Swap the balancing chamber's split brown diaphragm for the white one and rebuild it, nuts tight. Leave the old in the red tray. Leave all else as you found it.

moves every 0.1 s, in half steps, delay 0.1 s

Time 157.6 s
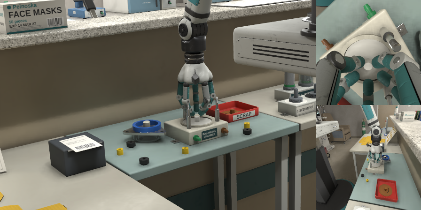C515 R525607640500600500446500584029t500478647i521493646m513518647r487518647l479493647e555456599

R485432500500492500500
R453454502500480500500
R420470502500470500500
R398486499500462500500
R394496498500458500500
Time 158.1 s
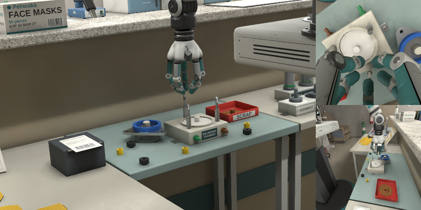C515 R515591640500600500435500576029t500478647i521493646m513518647r487518647l479493647e555449591

R394502498499458502500
R401504500499460502500
R427514500499470502500
R456520499500482500500
R482514498500492500500
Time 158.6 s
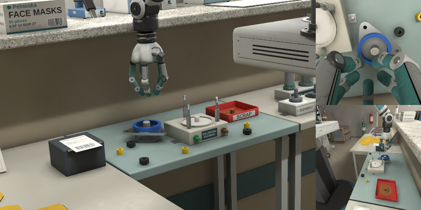C515 R488593640500600500413500549029t500478647i521493646m513518647r487518647l479493647e543459590

hold
hold
hold
Rl499500500
Rt500491503i513495505m505508503r495508503l487496504
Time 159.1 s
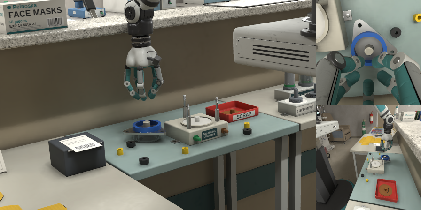C515 R486595640501600500411501546029t500478647i521493646m513518647r487518647l479493647e541462591

Rt500469506i543486506m518526506r482525506l457486506
Rt500450504i575476493m531543504r469543503l426476493
Rt500443497i574476482m533545498r466546497l426476482
Rt500461494i550484480m525534494r475534494l450484480
Rt500479494l477493487
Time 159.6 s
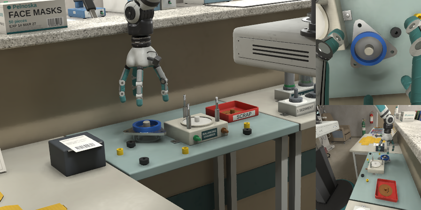C515 R486595640500600500411501546120t500431652i585473647m540555653r460555652l416473647e541462591

Ri512496490r495507497l488496491
Rt500497499l492497493
Rt500499500i505498496
R502500501t500506500i503499498m499499499r501499499l498499498
R502508501t500511500m497496500r503496500
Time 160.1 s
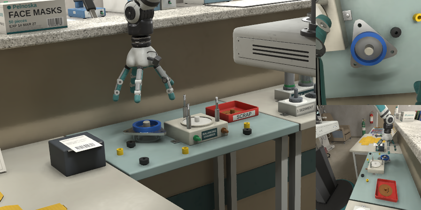C515 R485595640500600500411500546158t500409647i612464630m553573647r447572647l389464631e541462591

R503518499t500512500m495493500r505494500
R503528499t500510500m494492500r506492500
R502532501501500503500t500507500m494491500r506492500
R502534501t500506500m494492500r506491500
R504534499t500504500m494492500r506491500
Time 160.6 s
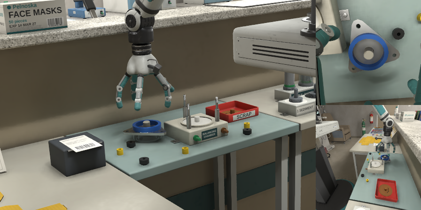C515 R485602640500600500411500546136t500426647i613463629m545562647r455562647l388463630e539465592

R502534501500500500500t500504500m494492500r506491500
R503534499t500505500m494492500r506491500
R503534499t500507500m494492500r506492500
R503532499t500507500m498497500r503497500
R502528501t500508500m498497500r502497500
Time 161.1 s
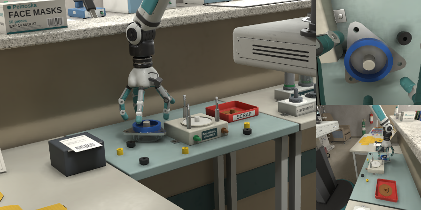C515 R485611640500600500411500546111t500434647i613463629m536550647r464549647l388463630e537472594

R503524499t500498500
R503518499t500501500i498500502m497495499r504495499l501501501
R503514499t500499500i500500499m499499500r501499500l499500499
R502506501t500504500i500500499l499500499
Rt500501500i501500499m499500500r499501500
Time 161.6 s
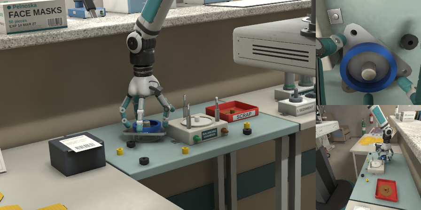C515 R485617640500600500411500546103t500437647i611464630m534547647r466546647l389464631e535477596

Rt500504500i500500501m497497500r502498500l499500499
Rt500501500i501500500m500500499r499501500l498499498
Rt500504500m500499500r500499500
Rt500504500m499497500r502497500
R503498499500498500500t500504500m497496500r503496500
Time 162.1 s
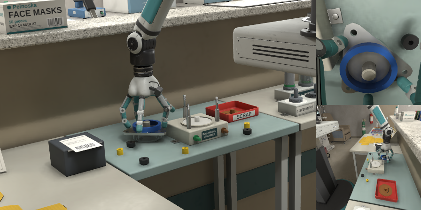C515 R485617640500600500411500546100t500441647i613464629m534547647r466546647l388464630e535477596

Rt500505500m497496500r503496500
R503498499500500500500t500505500m497496500r503496500
Rt500505500m497496500r503496500
Rt500505500m497496500r503496500
Rt500502500m499499500r501500500
Rt500507498i499500501m497496499r503496499l501500500
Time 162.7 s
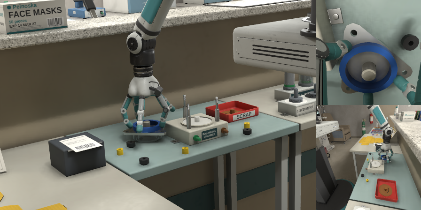C515 R485617640500600500411500545086t500448647i613464629m530541647r470541647l388463630e535477596

Rt500513497i496501503m494491498r507491498l503501503
Rt500517496i493502506m491488497r509487497l506502506
Rm491488497l507502506
R502494501t500517496i494502505m490487497r510487497l507502505
R502480501i494502505l506502505
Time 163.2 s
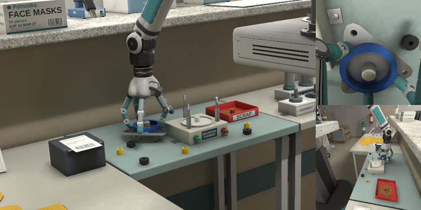C515 R485617640500600500411500545084t500450646i607465635m529540647r471540647l395465636e535477596

R504458499500502500500i494502505
R509430499499510502500i494502504l505502504
R517408499500516500500i497501502l503501502
R538404499500524500500l501501501
R563416501500530500500i497501502
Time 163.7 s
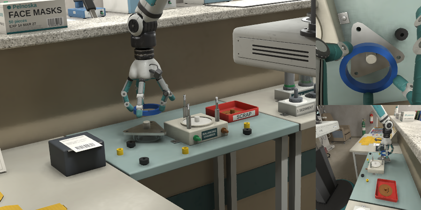C515 R487604640500600500414500551084t500450646i599468641m529540647r471540647l401468641e539467593

R590442501500534500500
R605466500498536499500
R611484499498536499500
R609496499500534500500
R593510498501526498500
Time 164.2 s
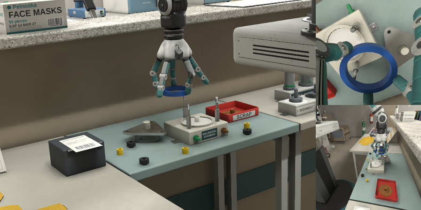C515 R513591640499600500436500577084t500450646i596469642m529540647r471540647l401468641e553450591

R572522498501518498500
R540540500500512500500
R515556500
R503564499
R503562499
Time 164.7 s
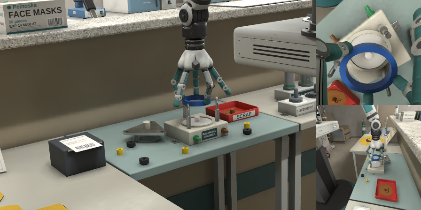C515 R525601640499600500446500584084t500450646i596469642m529540647r471540647l401468641e558451595

R503554499
R503544499
R502524501
hold
hold
